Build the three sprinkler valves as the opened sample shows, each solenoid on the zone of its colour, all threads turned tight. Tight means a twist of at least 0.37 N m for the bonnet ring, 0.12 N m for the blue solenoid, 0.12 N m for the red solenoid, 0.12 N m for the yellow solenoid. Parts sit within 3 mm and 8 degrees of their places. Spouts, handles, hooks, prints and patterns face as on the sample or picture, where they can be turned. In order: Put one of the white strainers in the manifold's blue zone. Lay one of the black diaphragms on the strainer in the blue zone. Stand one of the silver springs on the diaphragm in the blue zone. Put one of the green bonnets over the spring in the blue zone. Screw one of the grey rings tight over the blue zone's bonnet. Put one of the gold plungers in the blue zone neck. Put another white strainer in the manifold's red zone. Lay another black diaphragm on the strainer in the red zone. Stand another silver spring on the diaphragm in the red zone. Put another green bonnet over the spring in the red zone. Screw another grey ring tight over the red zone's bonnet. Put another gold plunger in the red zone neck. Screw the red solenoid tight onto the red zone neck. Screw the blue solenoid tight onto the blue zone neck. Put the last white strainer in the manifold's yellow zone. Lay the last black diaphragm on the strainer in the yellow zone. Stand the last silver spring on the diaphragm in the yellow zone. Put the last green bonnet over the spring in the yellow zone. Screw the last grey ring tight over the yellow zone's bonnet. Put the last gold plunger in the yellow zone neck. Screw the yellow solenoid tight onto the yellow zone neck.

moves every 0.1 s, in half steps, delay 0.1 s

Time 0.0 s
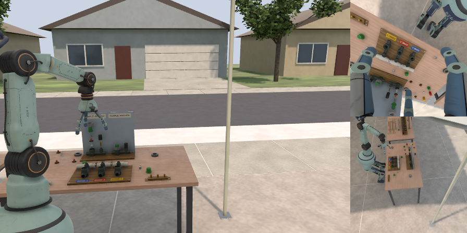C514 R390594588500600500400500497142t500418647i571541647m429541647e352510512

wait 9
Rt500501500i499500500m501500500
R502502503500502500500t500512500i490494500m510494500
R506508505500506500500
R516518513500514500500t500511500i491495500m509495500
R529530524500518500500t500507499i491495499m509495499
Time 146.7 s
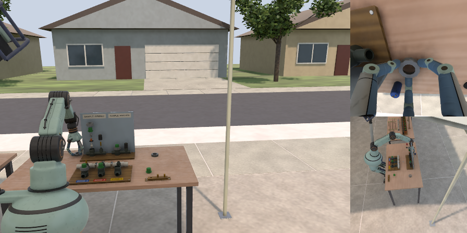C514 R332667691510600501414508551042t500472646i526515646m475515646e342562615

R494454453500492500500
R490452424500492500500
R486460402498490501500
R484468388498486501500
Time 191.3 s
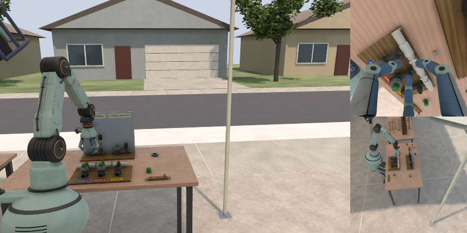C514 R372643631501600500580499560037t500474647i523513647m477513647e360517571

R391510543500440503500
R391510543501432502500
R392510545501426502500
R394510544500420503500
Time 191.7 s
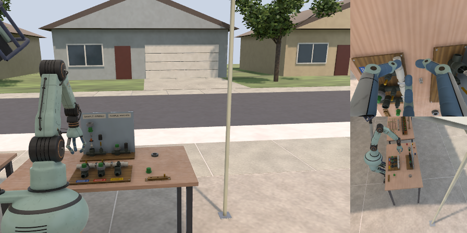C514 R344645642501600500539500592037t500474647i523513647m477513647e352523580

R394510544500410503500
R391510543500408503500
R393510542501416502500
R391510543501424502500
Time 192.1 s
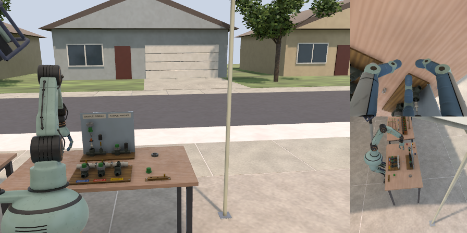C514 R320647651501600499474501596037t500474647i523513647m477513647e342530589

R394510544501432502500
R392510545501436502500
R394510544501444502500
R395514543500452500500
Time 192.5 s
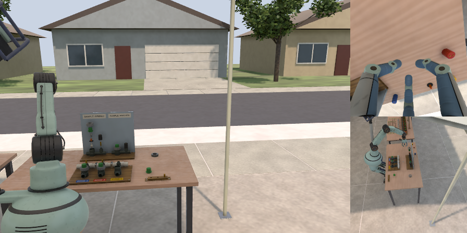C514 R296649661501600500429500571037t500474647i523513647m477513647e330541597

R399520540500460500500
R414526534501466502500
R437528525501474502500
R464524516501482502500
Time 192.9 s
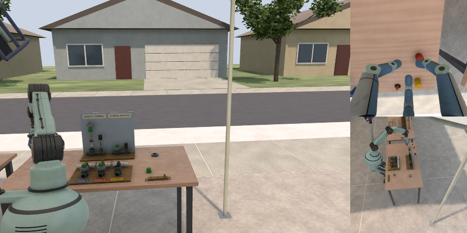C514 R276654669501600500412501547037t500474647i523513647m477513647e319556603

R484520509501488502500
R497512502501494502500
R500504500
hold
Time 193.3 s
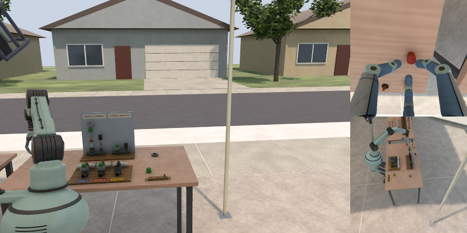C514 R273658670500600500408500540037t500474647i523513647m477513647e318559604

hold
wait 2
R498502497
R495506493
R495516489500498500500
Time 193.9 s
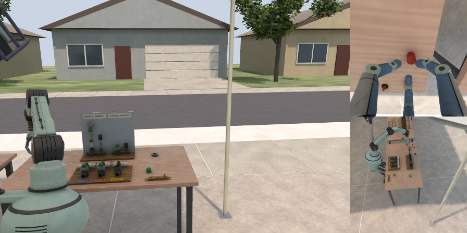C514 R273658670500600500408500540037t500474647i523513647m477513647e318559604

R492526486
R493530490
R498526497
R500518500
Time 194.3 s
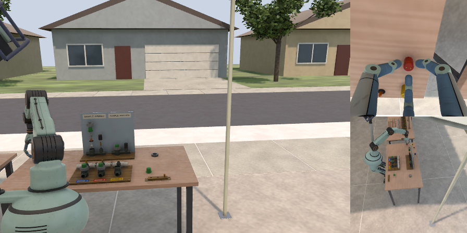C514 R271664668500600500408500539037t500474647i523513647m477513647e316561604

R500512500
hold
hold
hold
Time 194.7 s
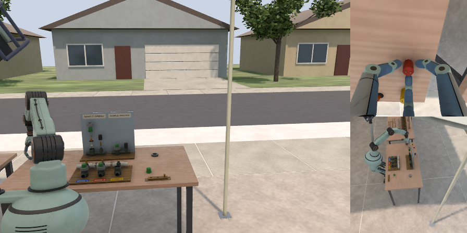C514 R271666668500600500408500540037t500474647i523513647m477513647e316561605

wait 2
Rt500505500i496498500m504497500
hold
Rt500505500i496498500
Rt500505500i496498500m504498500
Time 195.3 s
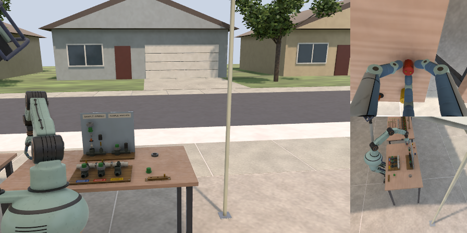C514 R271666668500600500408500540028t500478646i519511647m480511647e316561605

Rt500505500i496498500m504498500
Rt500505500i496498500m504498500
Rt500505500i496497500m505498500
Rt500503498i496498498m504498498
Rt500506496i491495495m509495495
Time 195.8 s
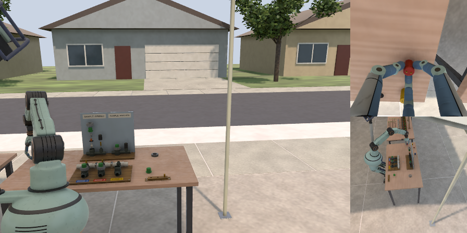C514 R271666668500600500408500540022t500482647i517510647m483510647e316561605

Rt500510494i486492492m513492492
R500498500
R500492500500498500500
R506480498500496500500
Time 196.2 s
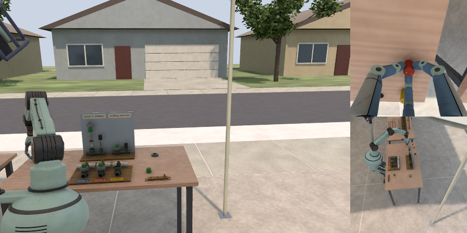C514 R271666668500600500408500540019t500483646i515509646m484509646e316561605

R518466494500492500500
R541456485500490500500
R566454475500486500500
R587462467498482501500
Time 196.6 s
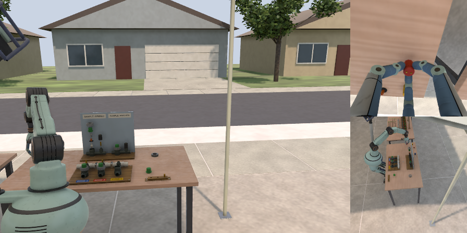C514 R276659666500600500406500535019t500483646i515509646m484509646e320554602

R599470464497480500500
R604476460499476498500
R606480459499472498500
R609482459499470498500
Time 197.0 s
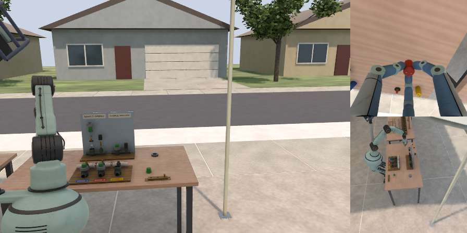C514 R300651657499600500401499517019t500483646i515509646m484509646e336536593

R607482461499468498500
R604482460499464498500
R606482459499460498500
R609482459499456498500
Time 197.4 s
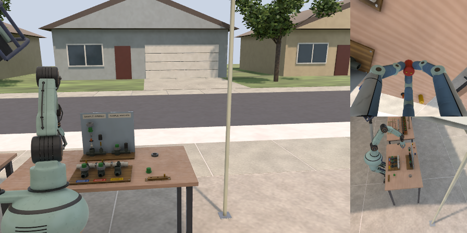C514 R320648650500600500400500495019t500483646i515509646m484509646e344528587

R607484461499456498500
R605484462499458498500
R607482461499462498500
R607482461499466498500
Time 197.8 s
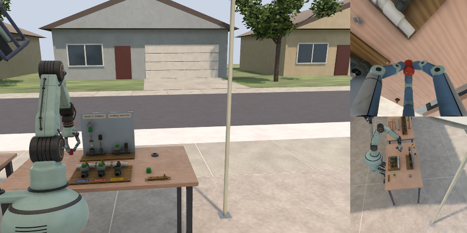C514 R347643640499600500409500460019t500483646i515509646m484509646e356519575

R605482462499468498500
R605482462499470498500
R607484461499474498500
R605488462499478498500
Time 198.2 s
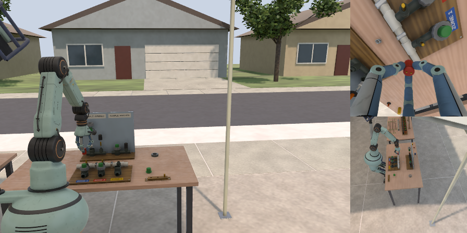C514 R371639631499600500420500439019t500483646i515509646m484509646e361516567

R599494464499482498500
R582504471499484498500
R562514480499488498500
R538518488499492498500
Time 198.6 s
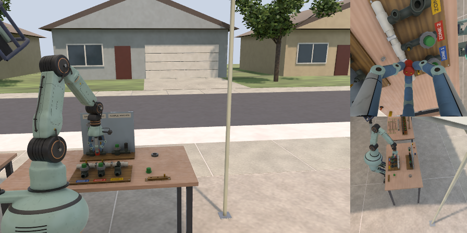C514 R390639623499600500429500429019t500483646i515509646m484509646e364516567

R517514496499494498500
R504508499
hold
hold
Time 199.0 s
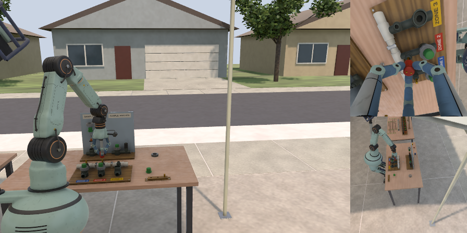C514 R394642622500600499432499427019t500483646i515509646m484509646e365516568

hold
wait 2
R498504501i487491492
R498508501
R498514501
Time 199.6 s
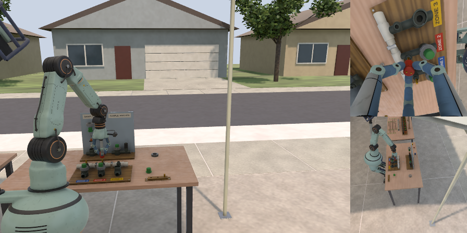C514 R394642622500600499432500427019t500483646i515509646m484509646e365516568

R500520500
R500524500
R500524500
R500524500
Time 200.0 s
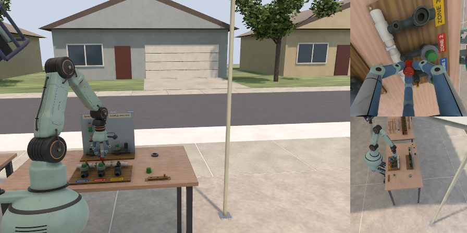C514 R394647622500600499432499427019t500483646i515508646m484509646e367518572

R500520500
R500514500t500510496i487493493m512492494
R500508500
R498504501503500500500
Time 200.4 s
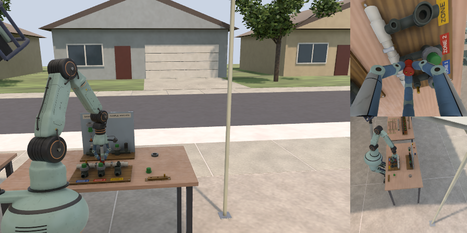C514 R394651622500600499432499427019t500483646i516508646m485509646e368519574

hold
R498502501500500500500
hold
hold
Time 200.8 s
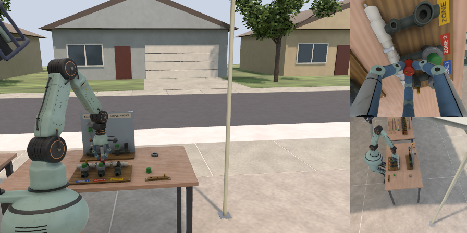C514 R394651622500600500432500427019t500483646i516508646m485509646e368519574

R498502501500512500500
R498502501500526500500
R498502501500544500500
R498502501500562500500
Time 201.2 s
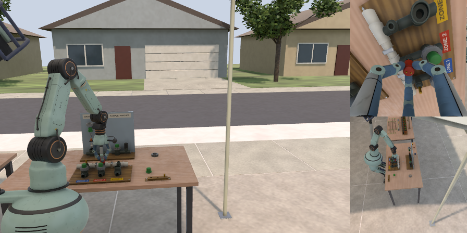C514 R394651622500600500425500433019t500483646i516508646m485509646e368519574

R500502500500582500500
R500502500500598500500
R498502501500604500500
R498502501500606500500
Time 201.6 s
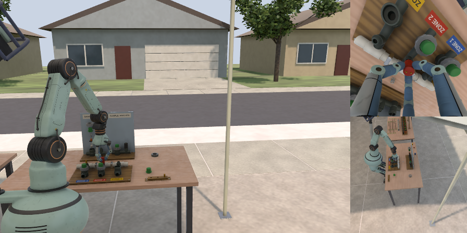C514 R394651622500600500400500495019t500483646i516508646m485509646e368519574

R498502501500606500500
R498502501500604500500
R500502500500606500500
R499502498500604500500
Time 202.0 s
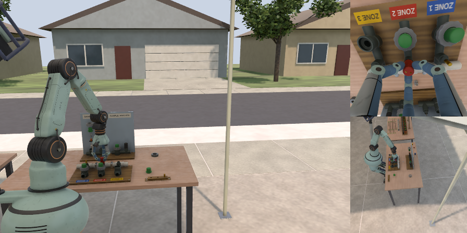C514 R394651622501600500426500567019t500482646i516508646m485508646e368519574

R497502500500606500500
R498502501501604502500
R498502501501606502500
R497502500500604500500
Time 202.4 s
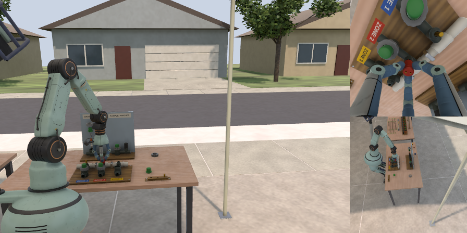C514 R394651622500600500496500600019t500482646i515508646m484508646e368519574

R497502500500604500500
R498502501500606500500
R498502501500604500500
R498502501500604500500
